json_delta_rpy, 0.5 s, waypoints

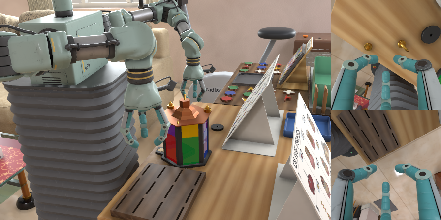R 416 -380 1021, 0 0 -100, 39 -92 0, 44, tips 0 -30 147, 26 15 147, -26 15 147. L 414 307 861, 0 -1 -100, 88 -48 0, 37, tips 0 27 146, 23 -13 146, -24 -13 147. Base. Camera 664 -1075 1412, -25 88 -40, 97 24 -6

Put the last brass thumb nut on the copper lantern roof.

{"right": {"position": {"x": -0.1, "y": 0.0, "z": -0.4}, "thumb": {"thumb_x": 0.0, "thumb_y": 0.7, "thumb_z": 0.0}, "index": {"index_x": -0.1, "index_y": 0.0, "index_z": 0.1}, "middle": {"middle_x": 0.2, "middle_y": 0.2, "middle_z": -0.1}}, "left": {"position": {"x": -20.1, "y": 57.2, "z": -30.5}, "rotation": {"roll": 0.2, "pitch": 0.0, "yaw": 26.9}, "thumb": {"thumb_x": 0.0, "thumb_y": 0.5, "thumb_z": -0.1}, "index": {"index_x": 0.3, "index_y": -0.1, "index_z": 0.1}, "middle": {"middle_x": 0.0, "middle_y": -0.1, "middle_z": -0.1}}, "base": {"forward": 0.2, "left": 0.1, "turn_left": 0.0}}
